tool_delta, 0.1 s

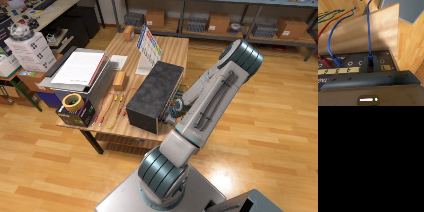R 42 805 514, -36 92 16, -39 1 -92, 13. Base. Head -44 52. Camera 1615, 0 79 62, 100 0 0

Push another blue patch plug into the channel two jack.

R495501501500498499487 B500500500
